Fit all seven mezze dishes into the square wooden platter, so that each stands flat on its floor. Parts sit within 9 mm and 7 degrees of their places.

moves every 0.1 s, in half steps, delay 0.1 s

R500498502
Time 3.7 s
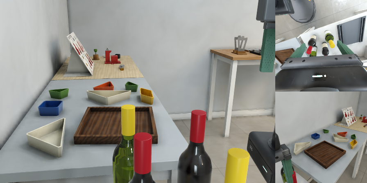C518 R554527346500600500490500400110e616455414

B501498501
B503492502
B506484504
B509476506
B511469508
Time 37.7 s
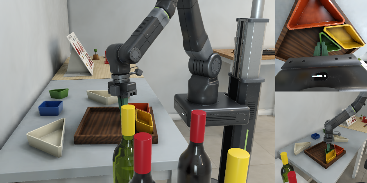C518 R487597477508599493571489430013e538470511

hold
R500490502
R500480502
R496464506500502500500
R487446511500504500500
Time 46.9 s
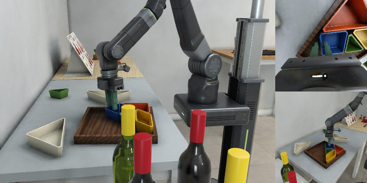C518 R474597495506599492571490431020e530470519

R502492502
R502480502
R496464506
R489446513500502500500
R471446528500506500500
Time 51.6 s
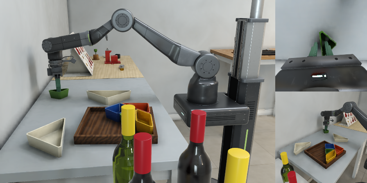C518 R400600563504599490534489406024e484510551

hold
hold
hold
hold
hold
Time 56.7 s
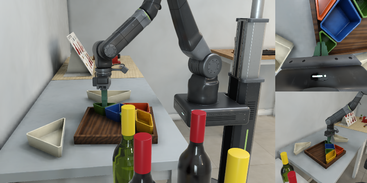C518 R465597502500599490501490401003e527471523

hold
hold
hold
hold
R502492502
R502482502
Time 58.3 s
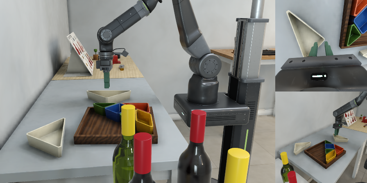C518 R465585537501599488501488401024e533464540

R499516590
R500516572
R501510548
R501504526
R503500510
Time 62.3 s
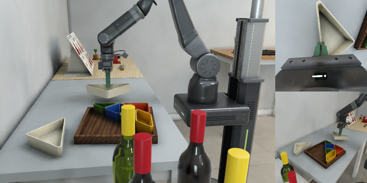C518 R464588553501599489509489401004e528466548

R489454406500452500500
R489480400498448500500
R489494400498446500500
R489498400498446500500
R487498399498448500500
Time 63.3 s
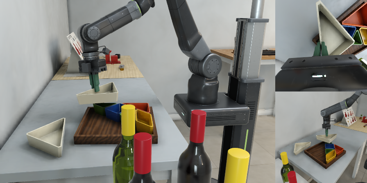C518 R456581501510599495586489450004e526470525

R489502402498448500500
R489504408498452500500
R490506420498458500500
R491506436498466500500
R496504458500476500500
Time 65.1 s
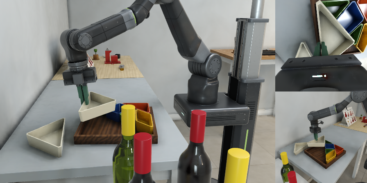C518 R452583472511599500599489502004e520482507

hold
R502510502
R500526502500500500500
R500540502
R500542502500500502500
R502538502
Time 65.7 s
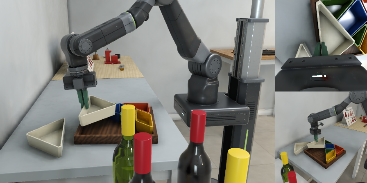C518 R451589472511599500599489502004e518484505

R502528502
R502518502
R502510502
R502502502
hold
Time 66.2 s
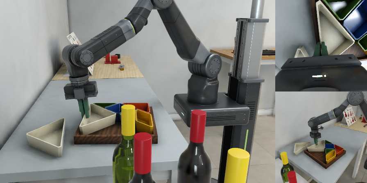C518 R451597472510600500599490501004e516487504

hold
R502498502500500500520
hold
hold
hold
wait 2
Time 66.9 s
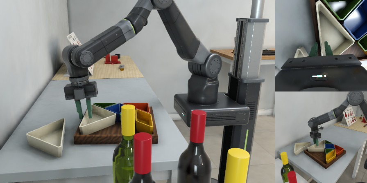C518 R451597472510599500599490501024e516487504

R502492502
R502480502
R498462496
R493446486500498504500
R482450465500492508500
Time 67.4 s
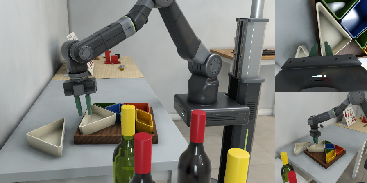C518 R451591471510600500600490502024e517486504

R471468437499486514500
R460492418499484518500
R457508412497484520500
R462514420497484518500
R469514436497486514500
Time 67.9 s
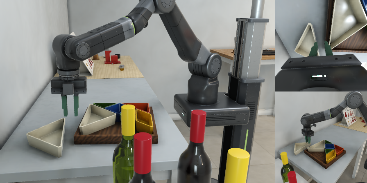C518 R442587454497600500599503513024e518490497

R480510457497490510500
R489504479
R496500492498498504500
hold
hold
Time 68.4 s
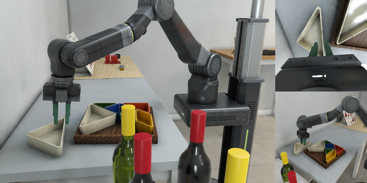C518 R437589444489599498597511520024e516497491

hold
R504512502
R504528500
R504540500
R502538502
R502528502
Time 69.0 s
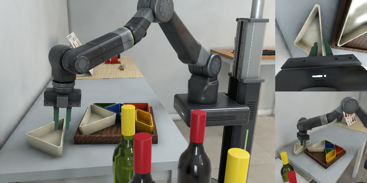C518 R437595443489599498597511520024e515499490

R502518502
hold
hold
hold
hold
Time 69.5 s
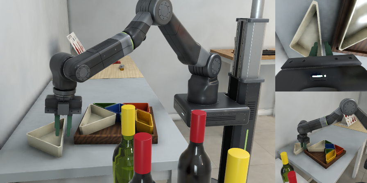C518 R437600443489599498597511520024e514501489

R502498502498500500476
hold
hold
hold
hold
hold
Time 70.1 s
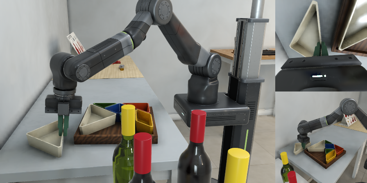C518 R437600443489599497597511520004e515500489

R500496502
R502482502500502500500
R504464502
R510434501500510502500
R518416503500520502500
R528420502500534502500
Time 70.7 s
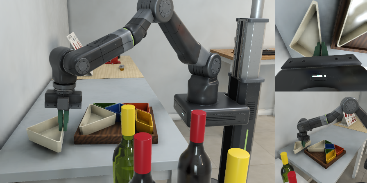C518 R438593443489599498598511517004e516497490

R538442504500544500500
R544468502500550500500
R548486501500552500500
R548494501498552502500
R546496502498552502500
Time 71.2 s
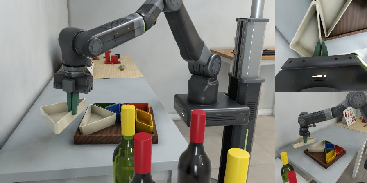C518 R447581443489599502598511482004e524488492

R546496502500552500500
R546496502500552500500
R548496501500552500500
R548494503500552500500
R548496503500552500500
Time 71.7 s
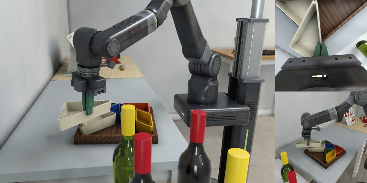C518 R460580443492599507574511434004e531484492

R548496501500554500500
R548498501500554500500
R548500501500552500500
R546502500500550500500
R542504500500548500500
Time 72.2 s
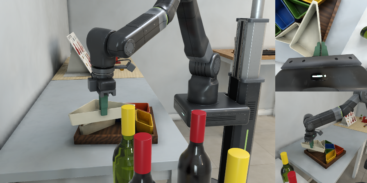C518 R473581443496599510534510406004e537480492

R536506502502538500500
R528506502502528500500
R516502501500518500500
R508498502500508500500
R504498504
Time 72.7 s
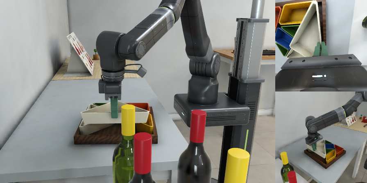C518 R481583442500599511502511401004e540479492

hold
R502496502
hold
R502496502502502500500
hold
hold
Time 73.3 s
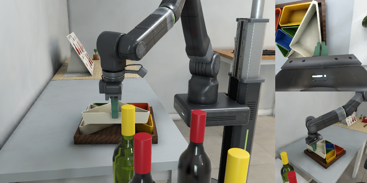C518 R481583443500599511502511401004e540479492

R500510502
R500526502500498502500
R500540502
R502542502
R502538504500500500500
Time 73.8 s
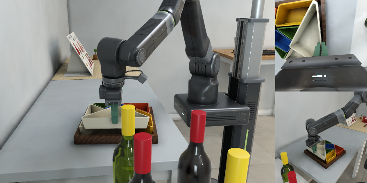C518 R481589442499599511502511401004e538481490

R502530504
R500518502
R502508502
R502502502
hold
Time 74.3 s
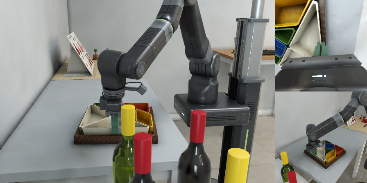C518 R481597442499599511502511401004e537484488

hold
R500500502500500500520
hold
hold
hold
hold
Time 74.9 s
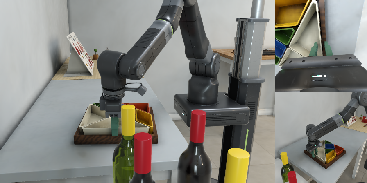C518 R481597442500599511502511401024e536484487

hold
R502488502
R504472502
R508444504498500500500
R516414503494500500500
R526396505492500500500
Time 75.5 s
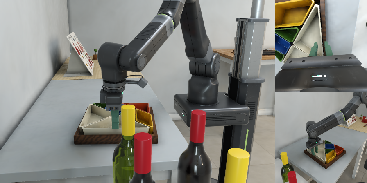C518 R482589443499600510502510400024e538482490

R534394504490500499500
R536414504490500499500
R532444504490500499500
R522472503
R512488503496500500500
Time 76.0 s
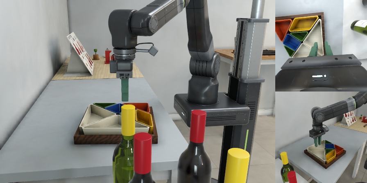C518 R490567443500600501502501400024e548470502

R506496502
hold
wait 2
R514490505500500500540
R530476506500500500540
R551458509500500500540
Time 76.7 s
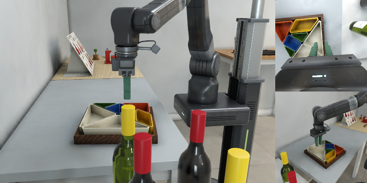C518 R492566443500600500502500400024e550468504

R567448510500500500540
R575442512500500500540
R571444512500500500540
R555454511500500498536
R536468508
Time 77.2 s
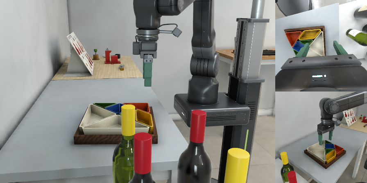C518 R508553445499600500502500400095e561461514

R518486505
R506496502500500500500
hold
R500498502
hold
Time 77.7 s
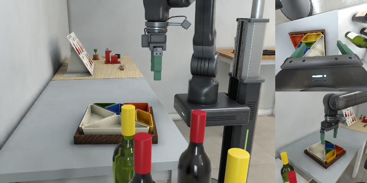C518 R513549446500600500502500400110e564459517

hold
hold
hold
hold
hold
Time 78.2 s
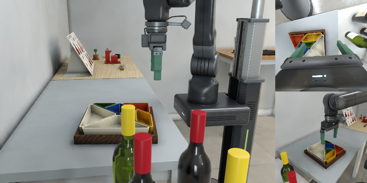C518 R513549446500600500502500400110e564459517

hold
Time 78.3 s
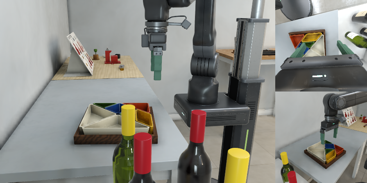C518 R513549446500600500502500400110e564459517

hold
hold
hold
hold
hold
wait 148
done
